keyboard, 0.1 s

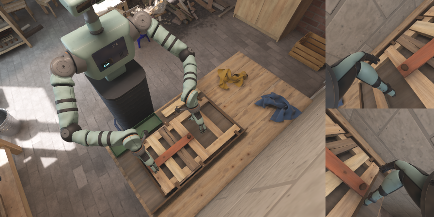R -127 930 205, 0 100 0, 62 0 -78, 81, tips 13 -10 103, 20 89 104, 6 90 105. L 119 935 406, -7 100 1, -65 -6 75, 81, tips 13 10 103, 20 -89 104, 6 -90 105. Base. Camera 1085, -6 87 49, 100 7 0

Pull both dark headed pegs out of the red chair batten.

L> a11 r1 s11 e1 l1
